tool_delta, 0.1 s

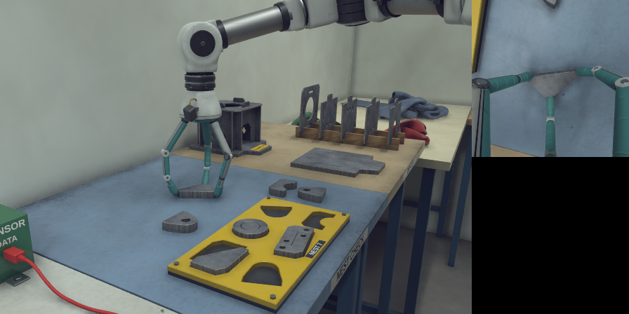R -69 308 824, 0 100 0, -78 0 63, 68, tips 0 -41 200, 49 29 199, -20 12 200. Base. Camera 1185, 0 28 96, 100 0 0

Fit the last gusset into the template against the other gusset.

R500500500500500500484t500509499i492495500m509494497 B500500500
